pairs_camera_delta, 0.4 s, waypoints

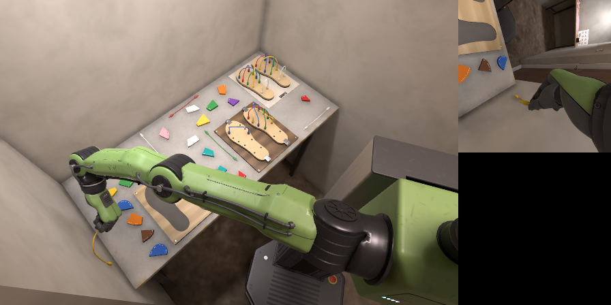R -386 223 853, -51 75 43, 82 57 -3, 0, tips 16 42 126, 17 56 127, 7 44 68, -10 41 60. Base. Camera 1105, 1 -49 -87

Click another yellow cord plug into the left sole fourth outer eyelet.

position x=+1 y=+1 z=-1 rotation rx=-0.1 ry=-0.5 rz=-0.7 thumb thumb_x=+0 thumb_y=+9 thumb_z=-2 index index_x=+1 index_y=-11 index_z=-3 middle middle_x=+0 middle_y=+0 middle_z=+0 ring ring_x=+0 ring_y=+0 ring_z=+0 | base forward=+0 left=+0 turn_left=+0.0
